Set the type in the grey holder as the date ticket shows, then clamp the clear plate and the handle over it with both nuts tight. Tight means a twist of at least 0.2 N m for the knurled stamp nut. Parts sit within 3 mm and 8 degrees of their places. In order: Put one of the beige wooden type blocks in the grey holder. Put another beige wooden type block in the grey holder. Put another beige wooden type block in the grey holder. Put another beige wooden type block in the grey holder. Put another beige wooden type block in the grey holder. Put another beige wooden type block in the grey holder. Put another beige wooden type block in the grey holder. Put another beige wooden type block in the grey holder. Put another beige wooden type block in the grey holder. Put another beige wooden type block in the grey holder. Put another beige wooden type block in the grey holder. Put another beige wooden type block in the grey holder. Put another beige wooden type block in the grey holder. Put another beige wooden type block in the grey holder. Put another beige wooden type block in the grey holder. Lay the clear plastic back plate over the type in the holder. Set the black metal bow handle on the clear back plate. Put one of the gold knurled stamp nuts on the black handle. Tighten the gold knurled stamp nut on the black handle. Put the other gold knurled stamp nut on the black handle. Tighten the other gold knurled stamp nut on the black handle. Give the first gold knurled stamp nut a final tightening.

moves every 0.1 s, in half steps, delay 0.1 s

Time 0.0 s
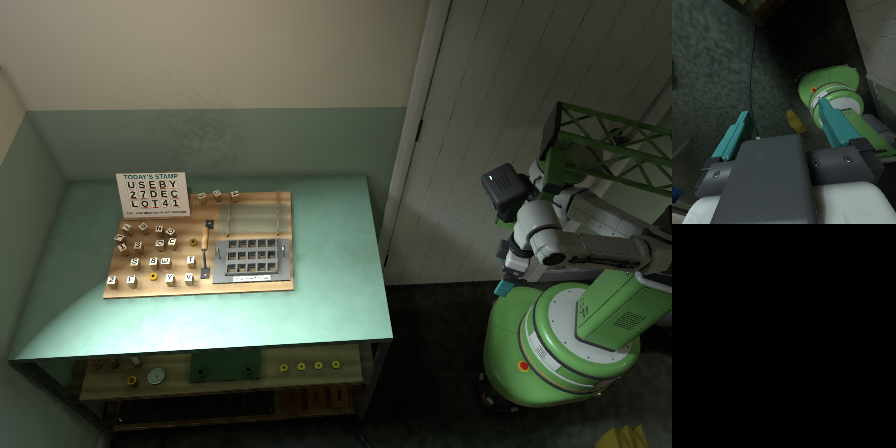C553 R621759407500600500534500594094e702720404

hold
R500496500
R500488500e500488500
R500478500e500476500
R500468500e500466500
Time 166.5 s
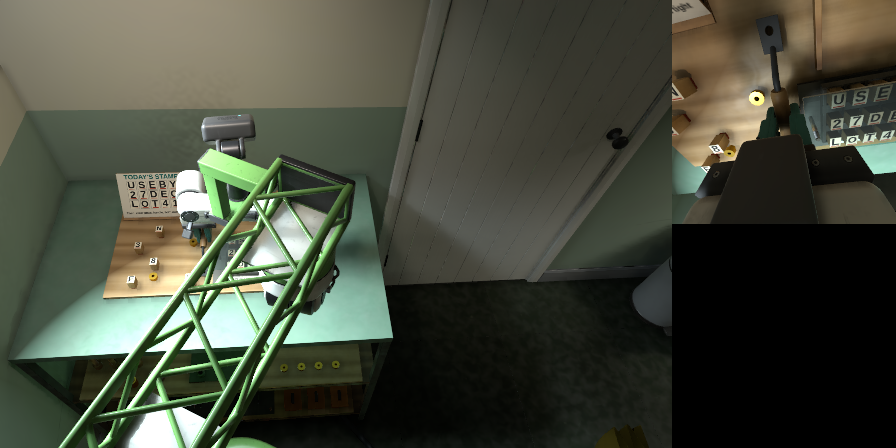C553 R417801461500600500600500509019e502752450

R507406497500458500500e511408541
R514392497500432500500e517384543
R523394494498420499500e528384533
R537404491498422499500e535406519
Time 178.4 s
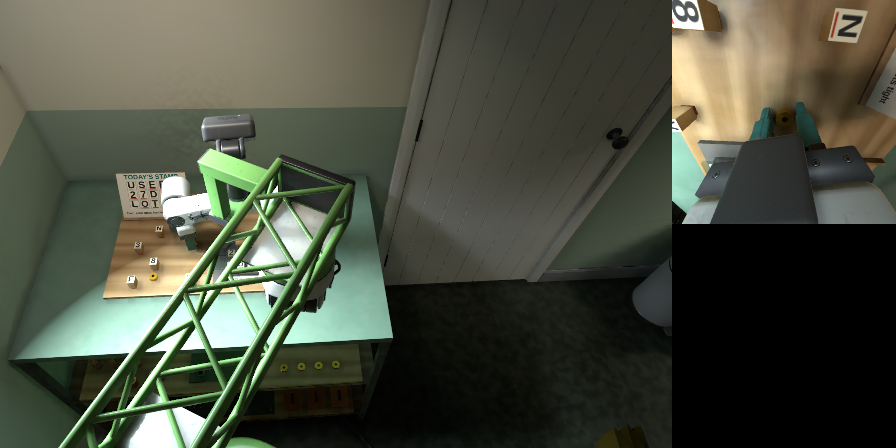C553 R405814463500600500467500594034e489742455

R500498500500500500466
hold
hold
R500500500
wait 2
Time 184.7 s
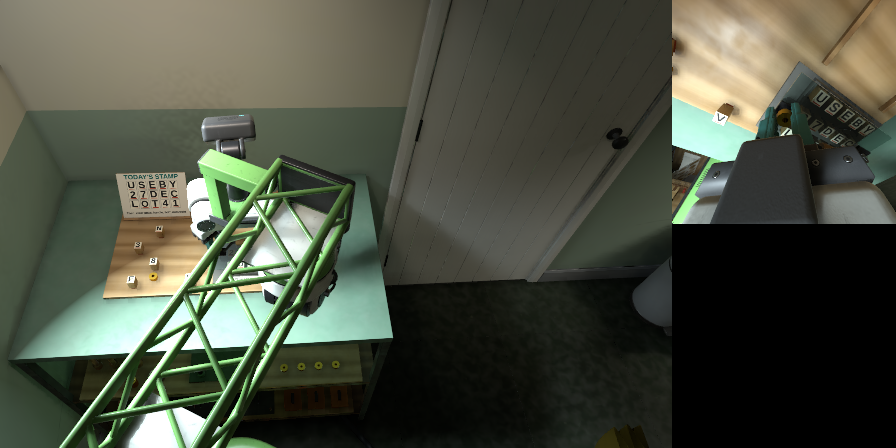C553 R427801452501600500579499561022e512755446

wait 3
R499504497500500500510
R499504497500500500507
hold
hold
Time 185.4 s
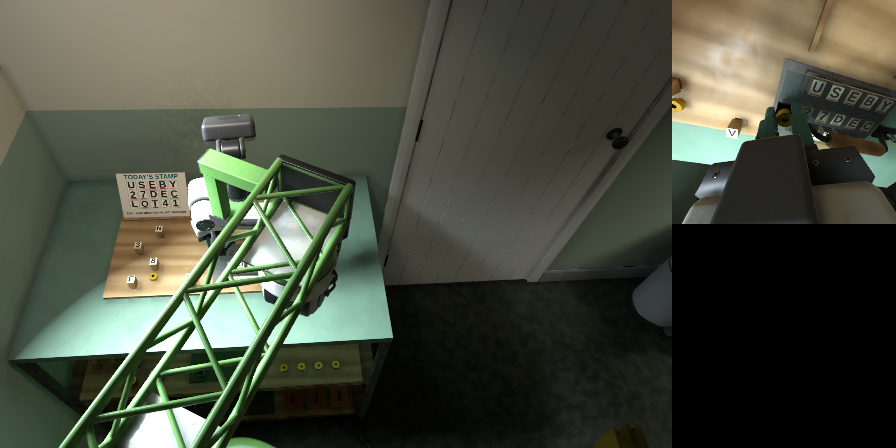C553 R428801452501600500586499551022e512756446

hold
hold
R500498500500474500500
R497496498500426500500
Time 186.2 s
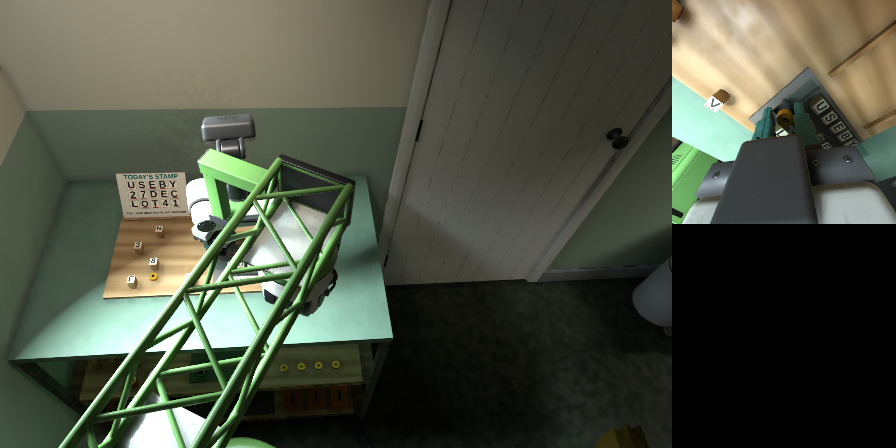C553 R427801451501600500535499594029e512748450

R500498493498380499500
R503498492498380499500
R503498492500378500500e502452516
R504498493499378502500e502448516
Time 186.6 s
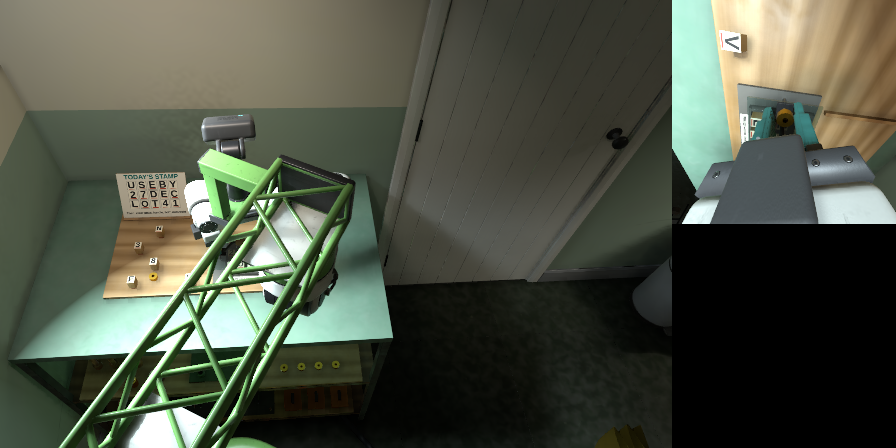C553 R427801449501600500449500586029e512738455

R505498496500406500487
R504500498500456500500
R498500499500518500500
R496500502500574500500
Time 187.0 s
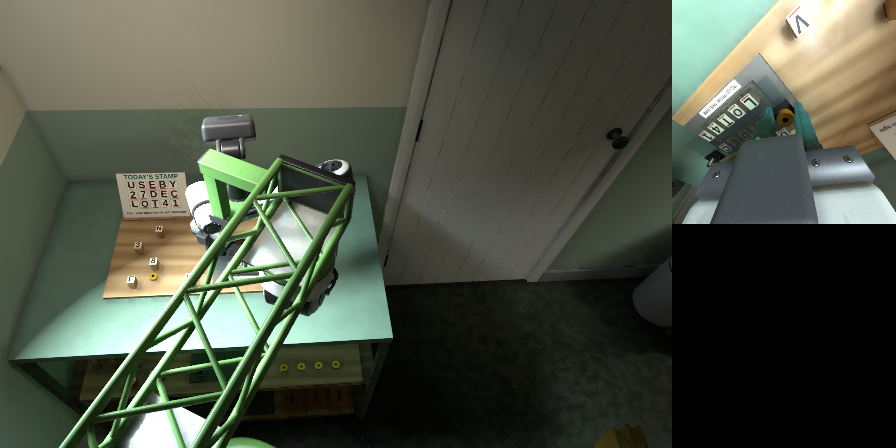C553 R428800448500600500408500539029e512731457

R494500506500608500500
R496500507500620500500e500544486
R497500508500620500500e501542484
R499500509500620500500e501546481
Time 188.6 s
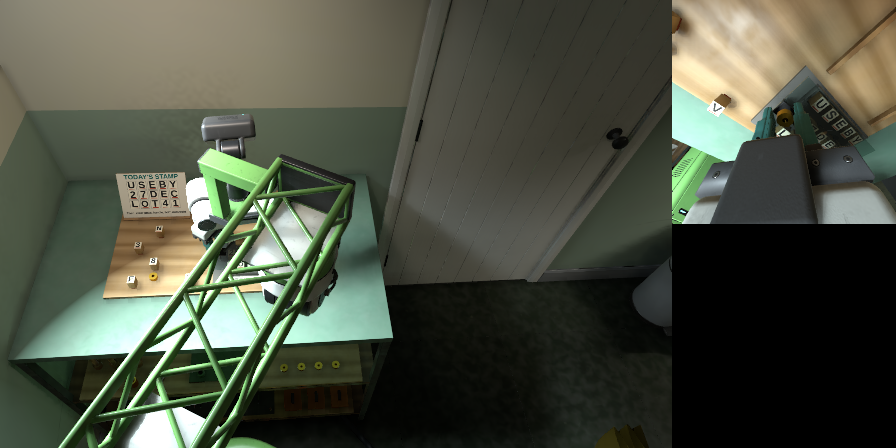C553 R427801451500600500531500595029e512742453

R500498493500380500500
R502498489498380499500e496452517
R503500492498380499500e496448517
R506500494500380500500e498452513
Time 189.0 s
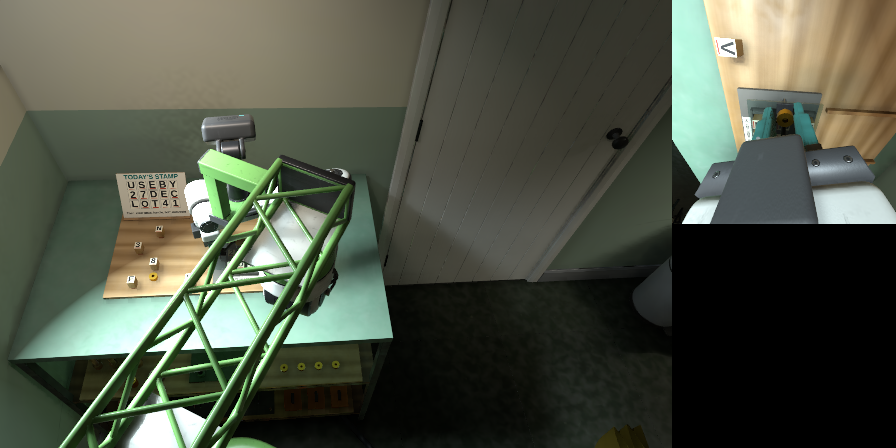C553 R427800449500600500456500590029e512734456

R508498496500392500487
R504498498500436500500
R499500497500490500500
R497500501500552500500
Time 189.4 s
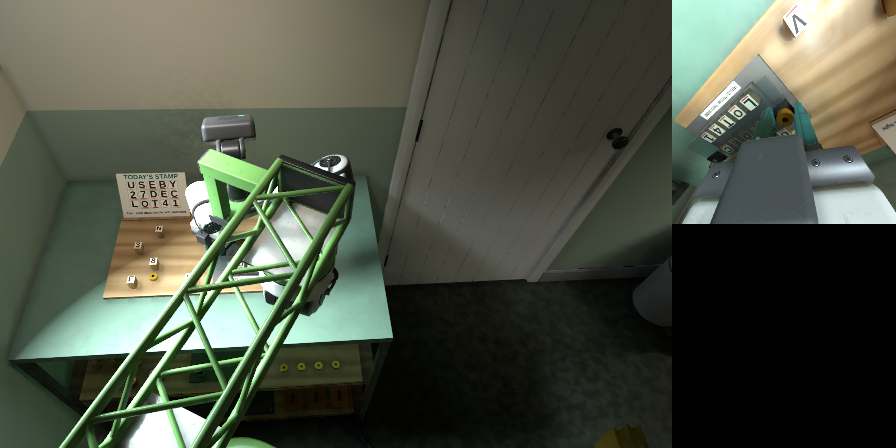C553 R428800448500600500408500539026e512726458

R493500503500598500500e501536491
R494500506502618501500
R496500507501620503500
R497500508499620502500e504546483
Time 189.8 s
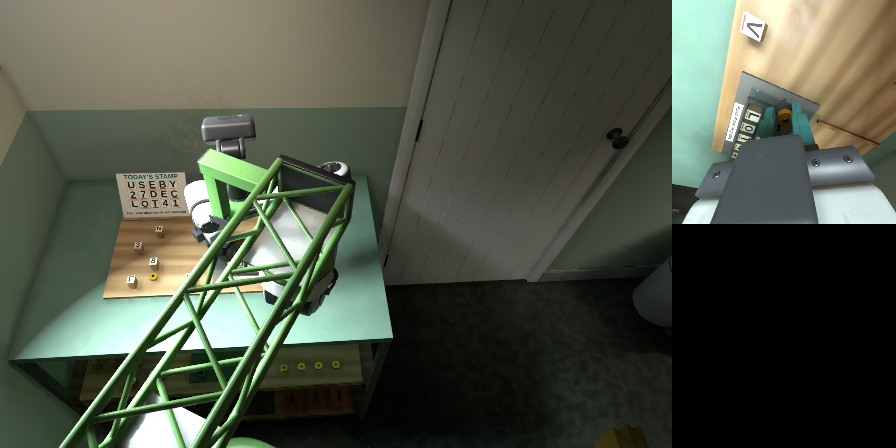C553 R427801449501600500454500589024e512736455

R499500509500620500500e501542484
R500500507500620500500e502544482
R503500507502620501500
R503500507502620501500
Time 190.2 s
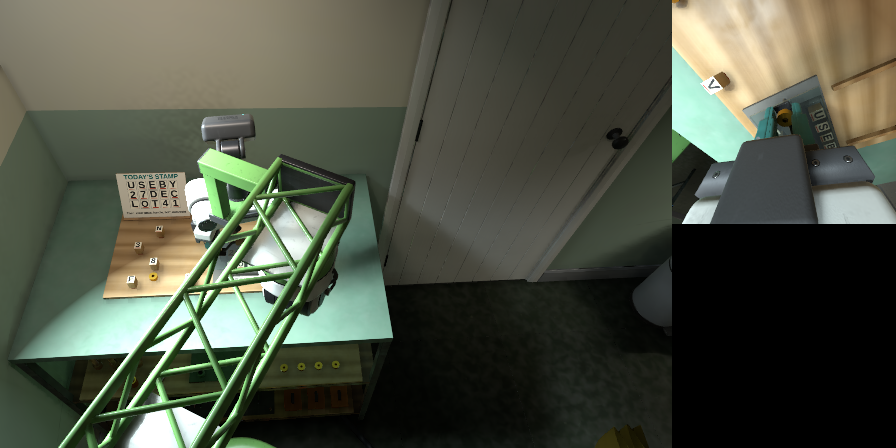C553 R427801451501600500529500596024e512742453

R504500505500610500510e501544477
R503500502500566500505
hold
hold
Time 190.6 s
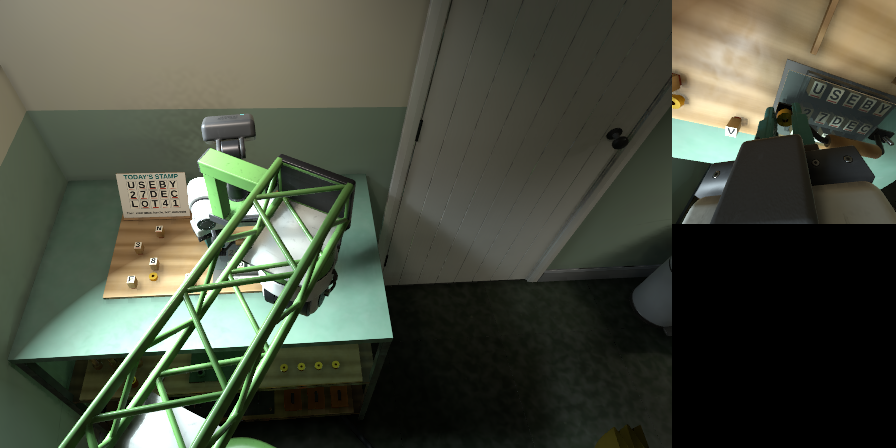C553 R427801452501600500586500551024e513751448

hold
hold
hold
R497498498500450500500
R494498494500400500500
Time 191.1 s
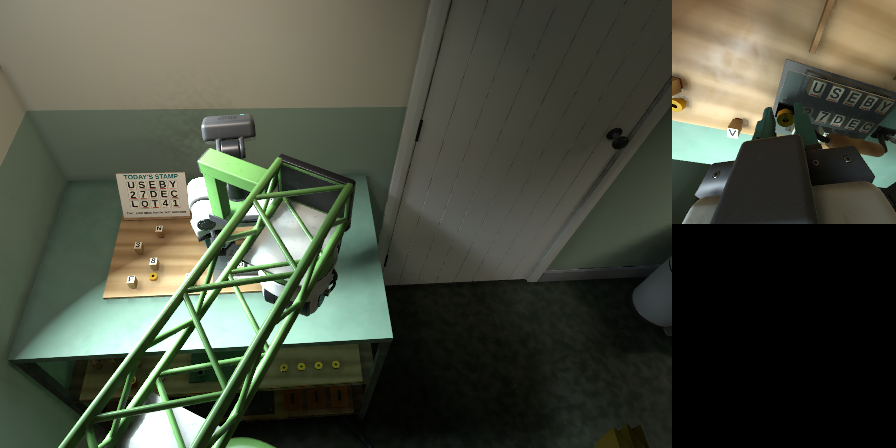C553 R427801452500600500584500555029e513750449

R496500492500382500500e499448526
R497500493500380500500e500446524
R498498492500380500500
R500498490500380500500
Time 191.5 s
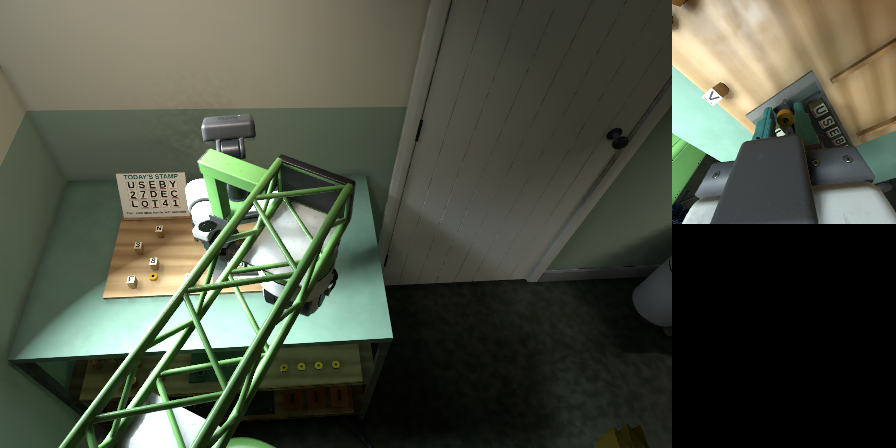C553 R427801451500600501512499599029e512739454

R501500491498380499500e498452518
R504500493498380499500e496450517
R506498494500380500500e498452513
R506498494500388500487
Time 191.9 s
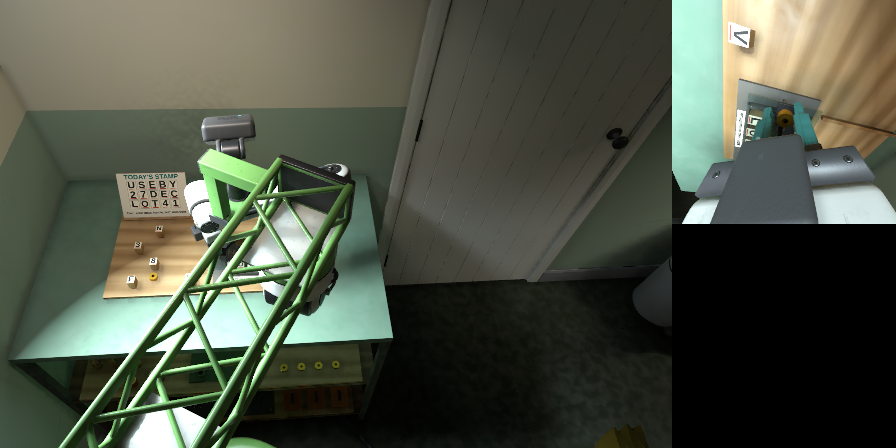C553 R427801449501600500431500572029e512729457

R504498498500430500500
R501500498500484500500
R497500501500548500500
R495500504500596500500
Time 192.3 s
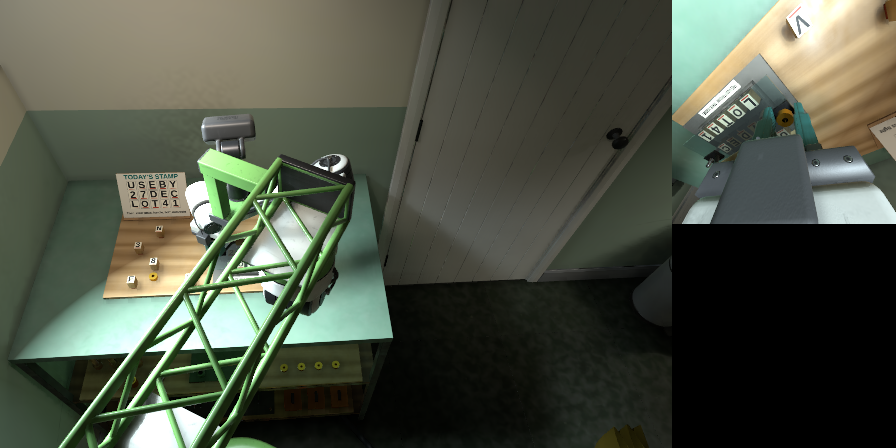C553 R428801448500600500410500544029e512728458

R496500507500616500500e502540489
R496498507500620500500e501538488
R497498508500620500500e502540487
R499500509500620500500
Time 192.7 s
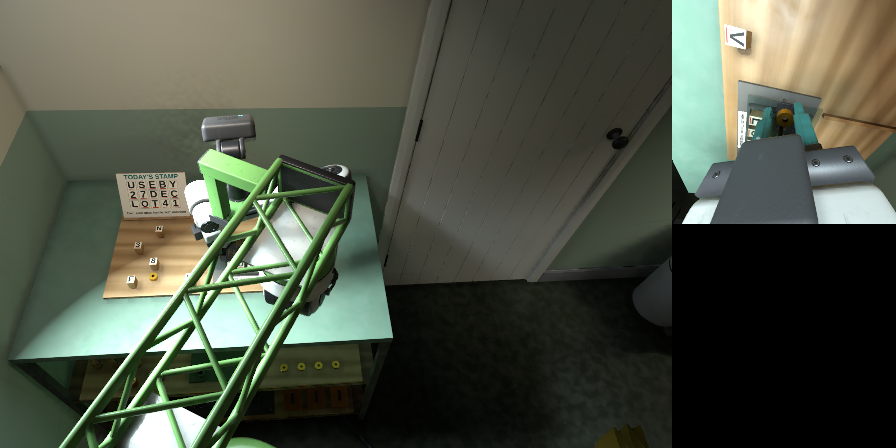C553 R427800450500600500473500596024e512737455

R502502508500620500500
R503502507502620501500
R504502505502620501493e501548477
R504502505500612500510
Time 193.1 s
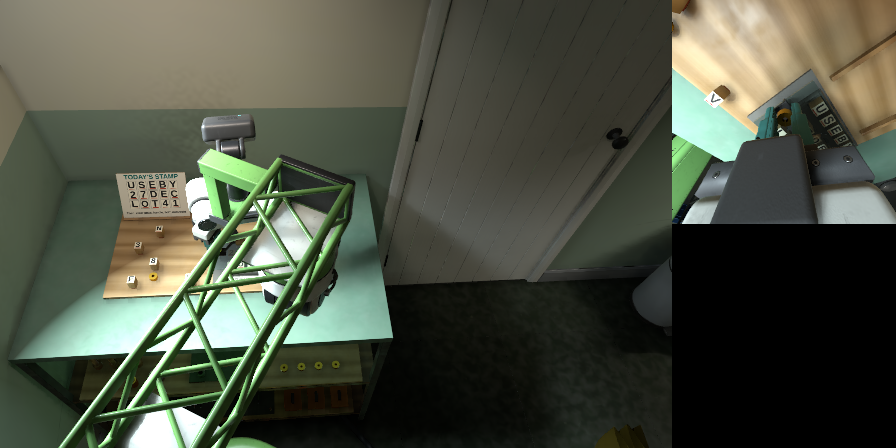C553 R427800451500600500548500588022e513745451

R503502502500568500507
R500502500500516500500
R498502496500454500500
R494500494500404500500e499456523
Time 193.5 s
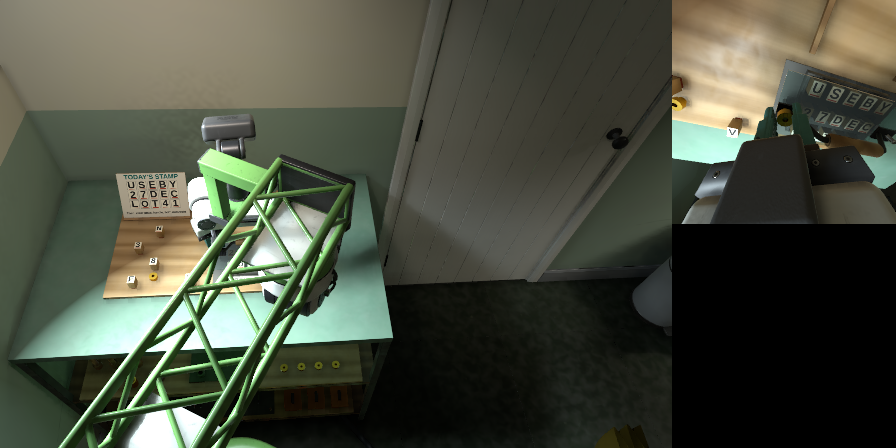C553 R427801452500600500585500553029e513751448

R494498494500382500500e498444528
R497498493500380500500e499448523
R500498490500380500500
R501498491500380500500
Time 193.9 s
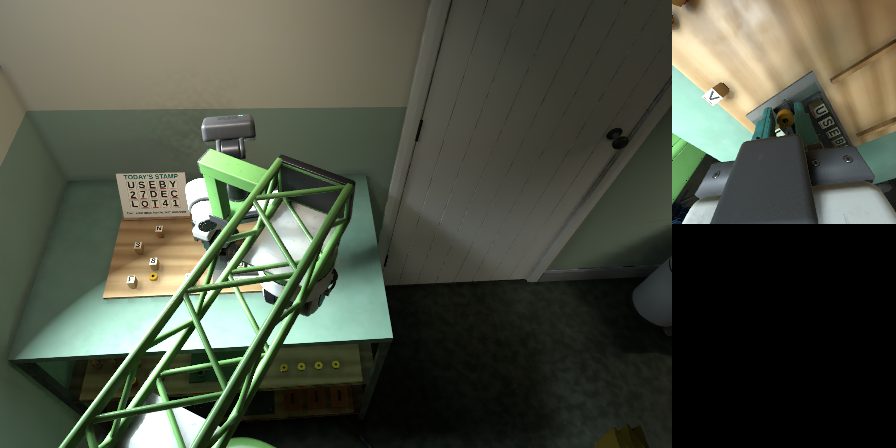C553 R427801451500600500512500599029e512739454

R503500492500380500500e496452517
R503500492500380500500e497452515
R504498493500380500500e494454513
R506498494498388499487e498458511
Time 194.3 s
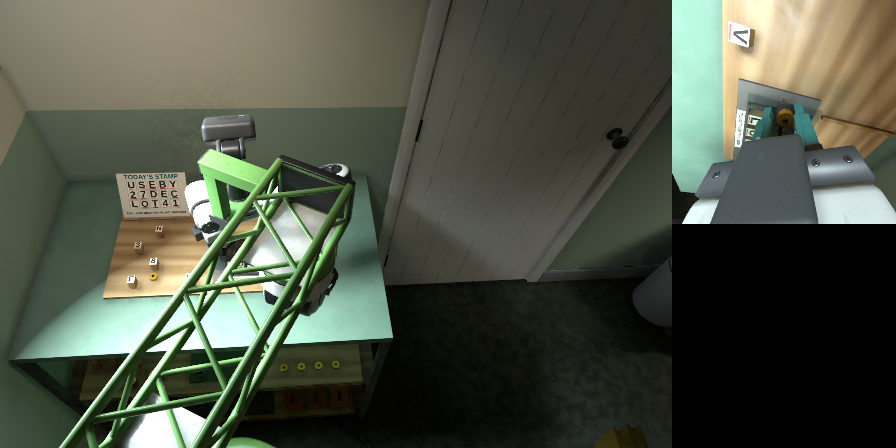C553 R427801449500600500439500579029e512732457

R504500498500430500500e498474506
R501500498500484500500
R497498501500548500500
R494498506500596500500
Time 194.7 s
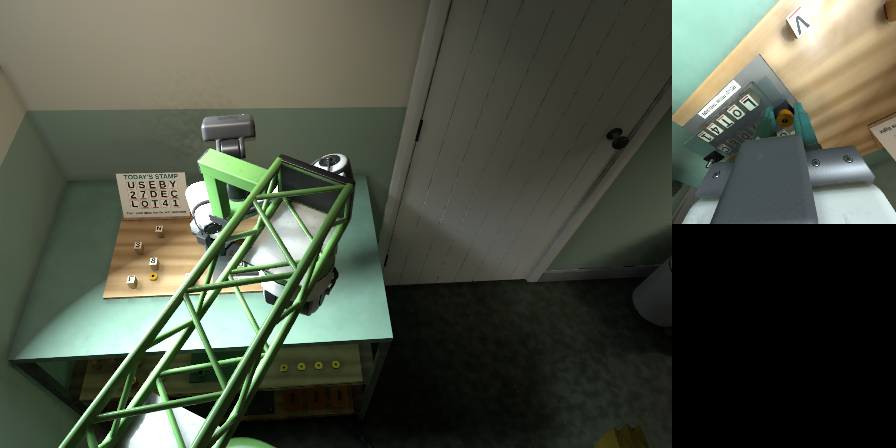C553 R428801448500600500410500543024e512727458

R494498506502616501500
R496498507502620501492e503540488
R497498508500620500500e502540487
R499498509500620500500e504544483
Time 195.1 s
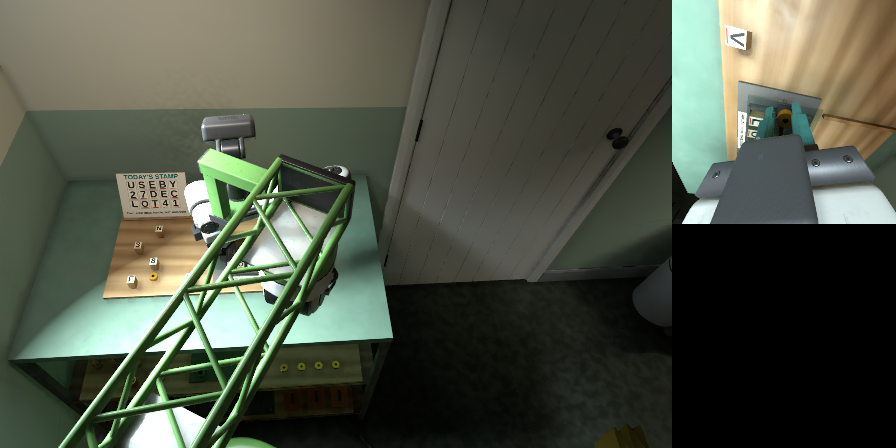C553 R426801450500600500473500596023e512737455

R502498508502620501500e503546481
R503498507502620501500
R506498506500620500500e503548478
R507498504500612500510e500544478
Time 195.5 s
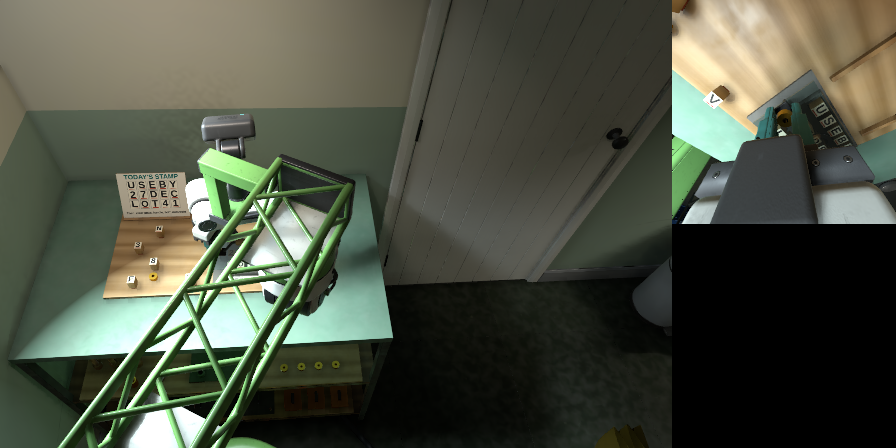C553 R427801451500600500557500582023e513747450

R503500502500570500506e502526487
R500498500500516500500
R497498498500454500500
R494498494500406500500
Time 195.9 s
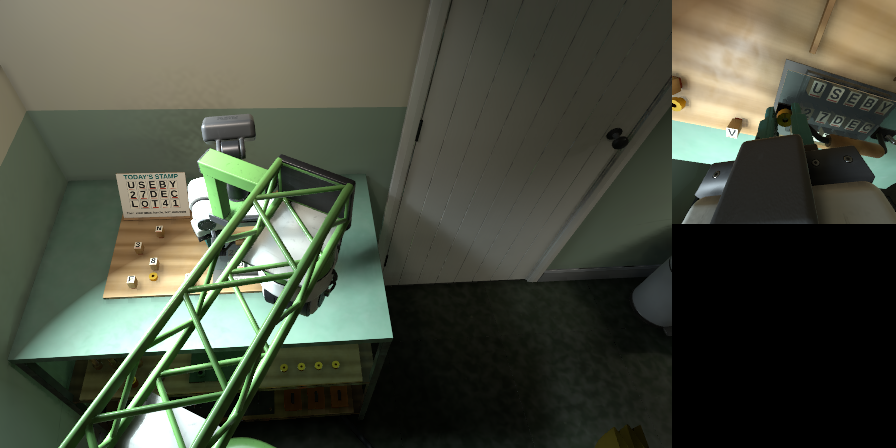C553 R427801452500600500582500557027e513749449

R496500492500382500500e498448525
R496500492500378500500
R500500493500380500500
R501500491500380500500
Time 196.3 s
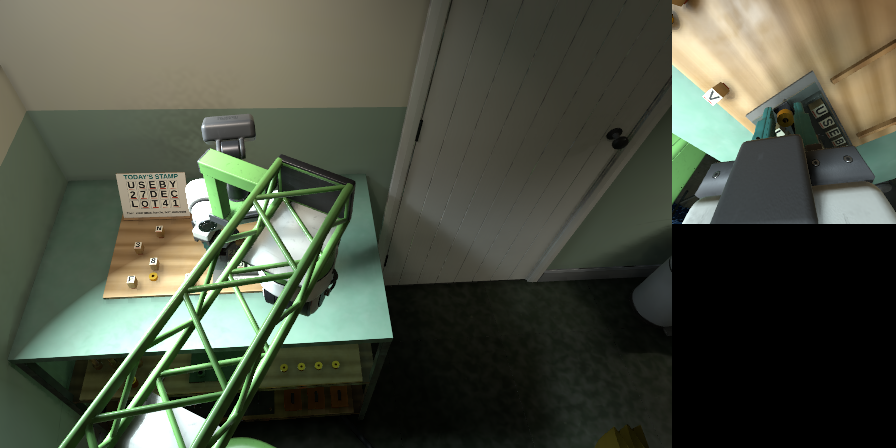C553 R426801451500600500512500599029e512739454

R501498491498380499500e496454517
R503498492498380499500e496448517
R504498493500380500500e497448515
R506500494500388500487
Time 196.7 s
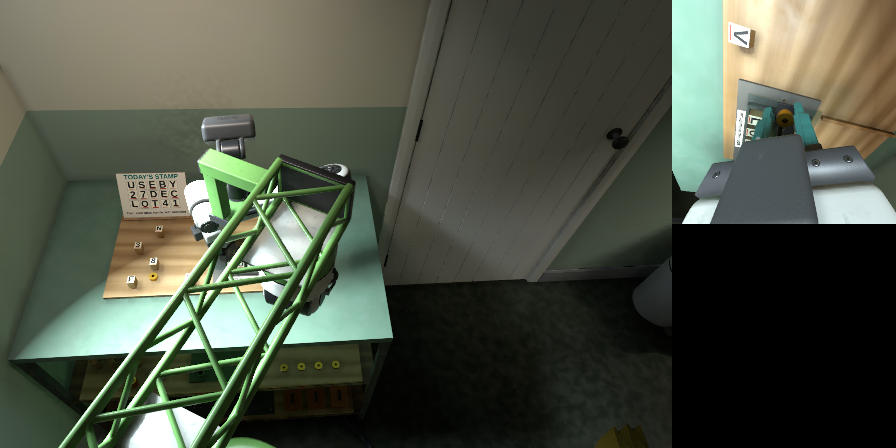C553 R427801449500600500430500572029e512729457

R504500498500432500500
hold
hold
R501498498500500500500
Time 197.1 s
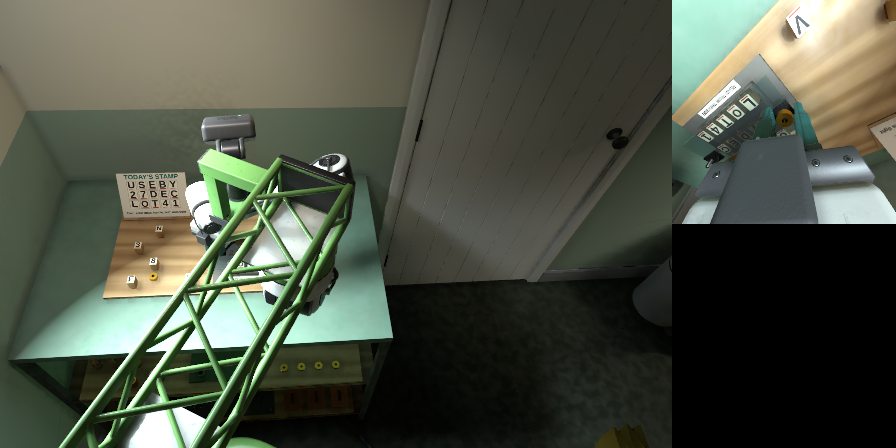C553 R428801448500600500408500538028e511726458

hold
hold
R500498500500500500492
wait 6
R496496502500550500500
R494498506502600501500
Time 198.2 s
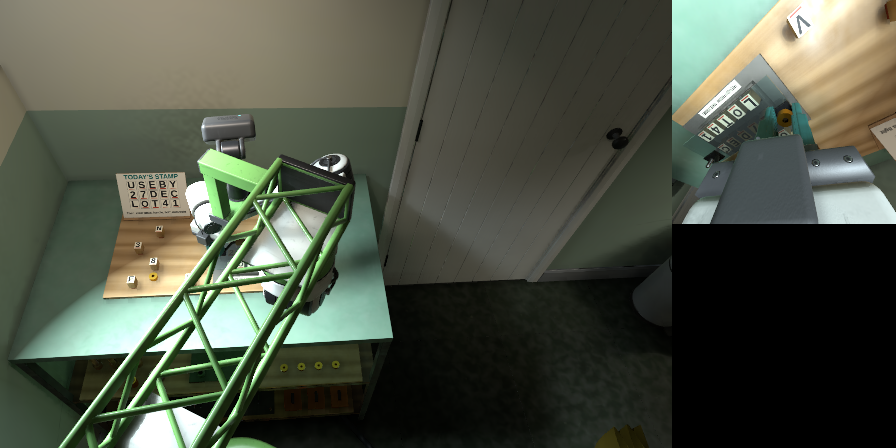C553 R428801448500600500407500538023e512726458

R494498506502618501500e502540489
R496498507502618501500e501538488
R497498508500620500500e503544485
R499498509500620500500e504546483
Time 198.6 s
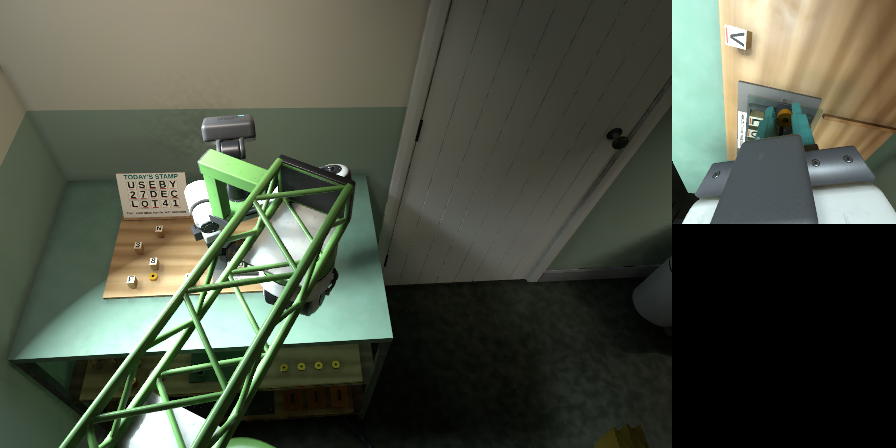C553 R427801450500600500472500596023e512737455

R500498507502620501500e503548481
R502498508502620501500
R504498508500620500500e503546478
R506498506500612500510e502540479
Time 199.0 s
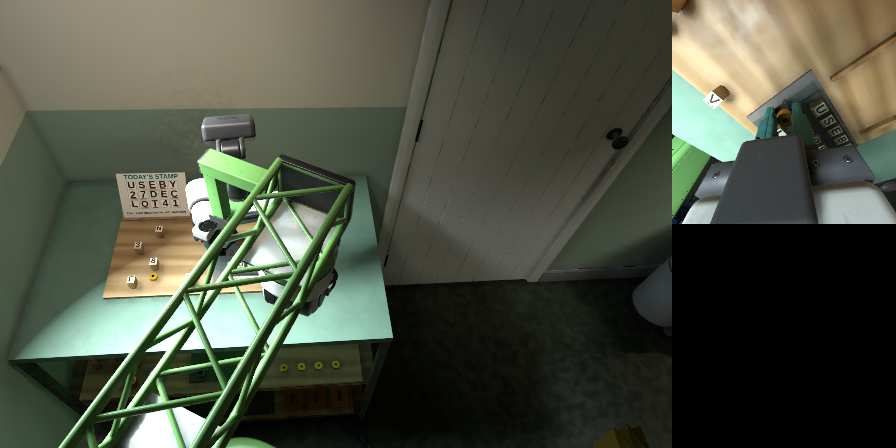C553 R427801451500600500557500582023e513747450

R503498502500570500506
R500498500502516501500
R497498498500454500500
R494498494500406500500
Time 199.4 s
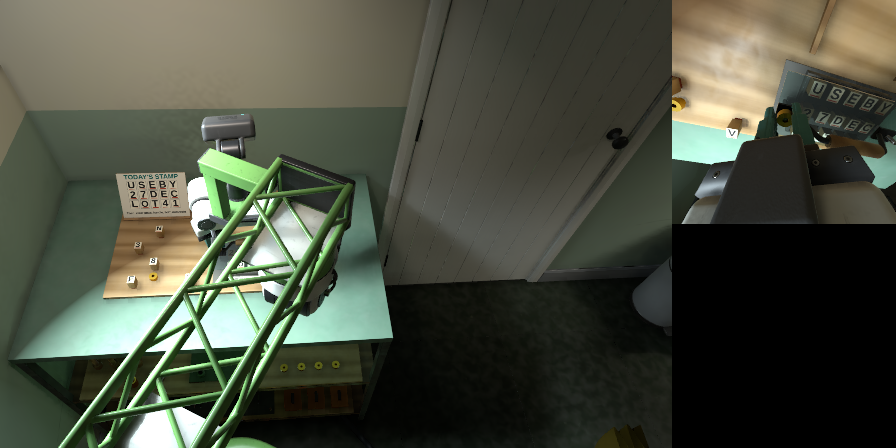C553 R427801452500600500582500557029e513749449

R496500492500384500500e498448525
R498500492500378500500e498446525
R500498490498378499500
R500498490500380500500
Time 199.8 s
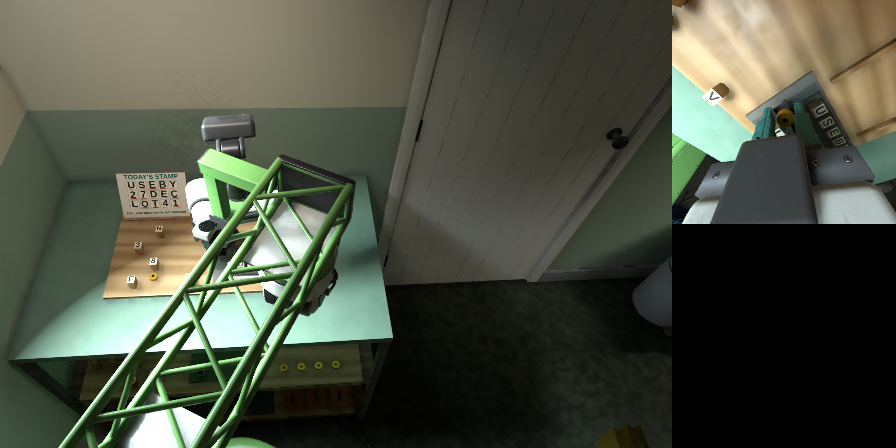C553 R427801451500600500512500599029e512739454

R501498491500380500500e497454515
R504500493500380500500e497450515
R506500494500380500500e498452513
R506500494500390500487e498458511
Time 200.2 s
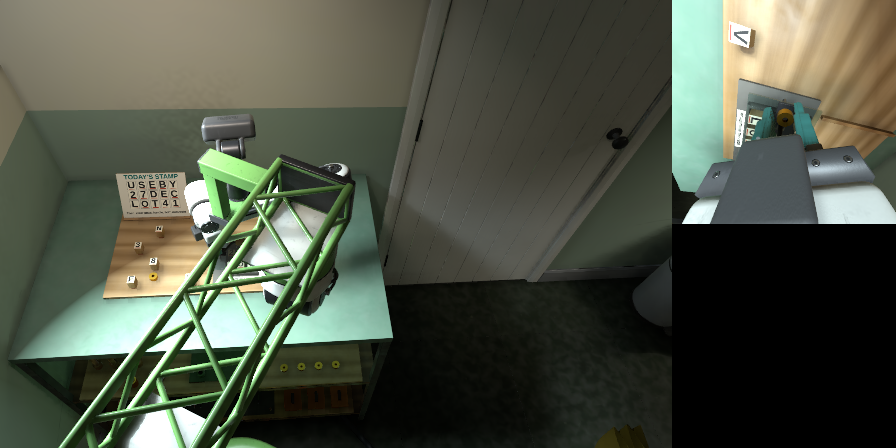C553 R427801449500600500430500572029e512729457

R504498498500432500500e498474506
R501498498500484500500
R497500501500546500500
R493498503500594500500
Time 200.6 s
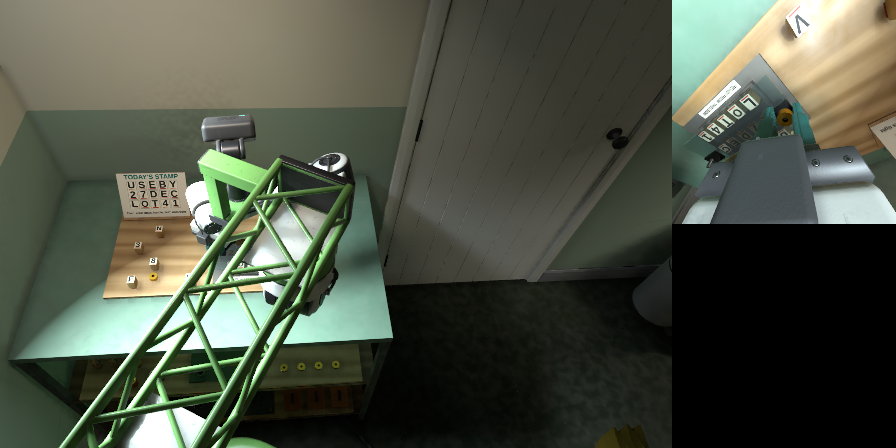C553 R428801448500600500410500544024e512727458

R494500506500616500500
R496500507499622502500e502542487
R497500508501622503490
R497500508502620501500
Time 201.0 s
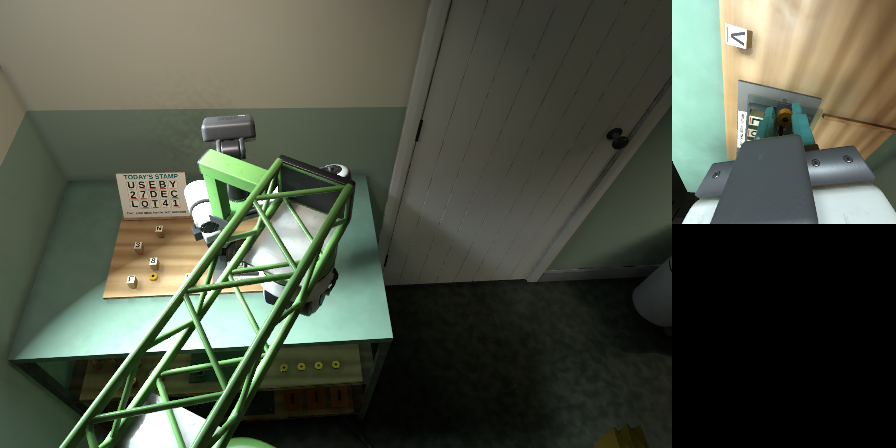C553 R427801450500600500473500596024e512736455

R500500507500620500500
R502500508500620500500e503546481
R503500507502620501500
R504500505502612501510
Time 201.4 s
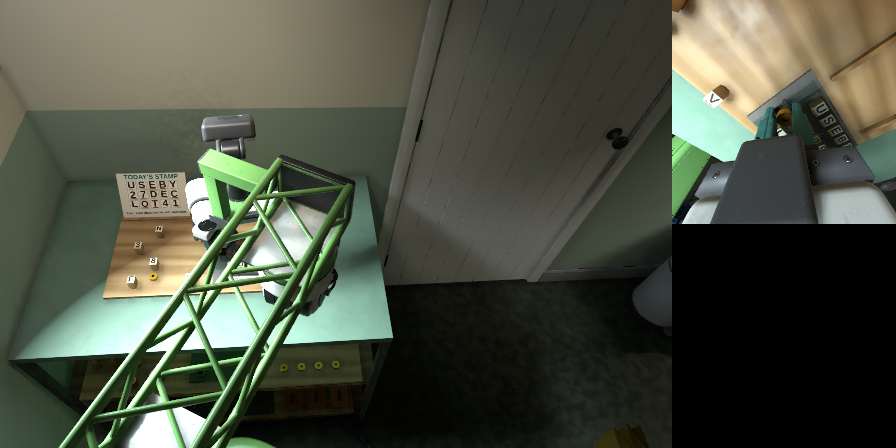C553 R427801451501600500557500582024e513747451

R503500502500570500505e502526487
R500498500500516500500
R497498498500454500500
R496500495500406500500
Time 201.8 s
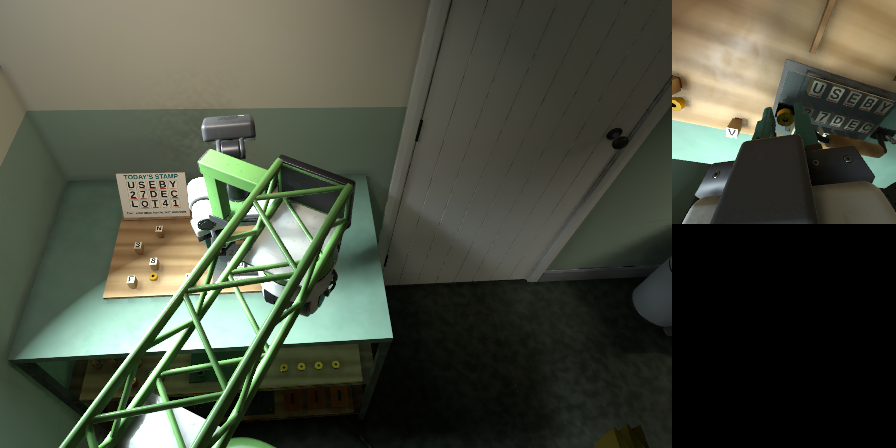C553 R427801452500600500582500557031e513749450

R496500495500384500500e502450523
R496500492500380500500
R498498492500380500500
R501498491500380500500e498452518
